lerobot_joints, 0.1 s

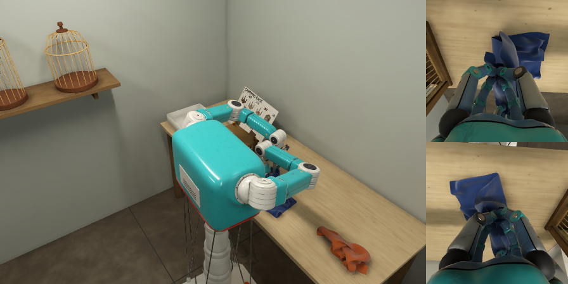R joints 75 6 -81 89 72 -85 45, 325 72 158, 2 -1 -100, 61 79 0, 3, tips 0 -3 123, 6 0 123, 0 13 121, -13 0 123. L joints 72 36 -80 95 -102 79 36, 436 112 161, 0 1 -100, 79 -61 -1, 4, tips 0 8 122, 9 0 121, 0 -10 123, -10 0 123. Torso joints 571. Base. Camera -512 -930 1353, 38 71 -59, 87 -49 -2
{"right_j1.pos": 75.3, "right_j2.pos": 5.8, "right_j3.pos": -80.7, "right_j4.pos": 89.0, "right_j5.pos": 71.8, "right_j6.pos": -85.1, "right_j7.pos": 45.3, "right_grip.pos": 3, "right_thumb_x.pos": 0.0, "right_thumb_y.pos": -3.4, "right_thumb_z.pos": 123.4, "right_index_x.pos": 6.3, "right_index_y.pos": 0.0, "right_index_z.pos": 122.7, "right_middle_x.pos": 0.0, "right_middle_y.pos": 13.5, "right_middle_z.pos": 120.8, "right_ring_x.pos": -13.1, "right_ring_y.pos": 0.0, "right_ring_z.pos": 123.1, "left_j1.pos": 72.0, "left_j2.pos": 35.6, "left_j3.pos": -79.9, "left_j4.pos": 95.1, "left_j5.pos": -102.3, "left_j6.pos": 79.4, "left_j7.pos": 36.2, "left_grip.pos": 4, "left_thumb_x.pos": 0.0, "left_thumb_y.pos": 8.1, "left_thumb_z.pos": 121.7, "left_index_x.pos": 8.5, "left_index_y.pos": 0.0, "left_index_z.pos": 121.0, "left_middle_x.pos": 0.0, "left_middle_y.pos": -9.8, "left_middle_z.pos": 122.9, "left_ring_x.pos": -10.0, "left_ring_y.pos": 0.0, "left_ring_z.pos": 123.5, "t1.pos": 570.9, "forward.pos": 0.0, "left.pos": 0.0, "turn_left.pos": 0.0}

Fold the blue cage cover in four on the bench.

{"right_j1.pos": 75.3, "right_j2.pos": 5.6, "right_j3.pos": -80.8, "right_j4.pos": 88.9, "right_j5.pos": 71.9, "right_j6.pos": -85.1, "right_j7.pos": 45.4, "right_grip.pos": 0, "right_thumb_x.pos": 0.0, "right_thumb_y.pos": 19.4, "right_thumb_z.pos": 105.2, "right_index_x.pos": -23.6, "right_index_y.pos": 0.0, "right_index_z.pos": 97.4, "right_middle_x.pos": 0.0, "right_middle_y.pos": -11.5, "right_middle_z.pos": 103.9, "right_ring_x.pos": 18.5, "right_ring_y.pos": 0.0, "right_ring_z.pos": 98.9, "left_j1.pos": 71.8, "left_j2.pos": 35.9, "left_j3.pos": -79.9, "left_j4.pos": 95.3, "left_j5.pos": -102.6, "left_j6.pos": 79.1, "left_j7.pos": 36.6, "left_grip.pos": 0, "left_thumb_x.pos": 0.0, "left_thumb_y.pos": -11.9, "left_thumb_z.pos": 107.6, "left_index_x.pos": -16.7, "left_index_y.pos": 0.0, "left_index_z.pos": 101.5, "left_middle_x.pos": 0.0, "left_middle_y.pos": 20.3, "left_middle_z.pos": 99.1, "left_ring_x.pos": 22.1, "left_ring_y.pos": 0.0, "left_ring_z.pos": 98.1, "t1.pos": 570.9, "forward.pos": -0.1, "left.pos": -4.0, "turn_left.pos": 5.0}
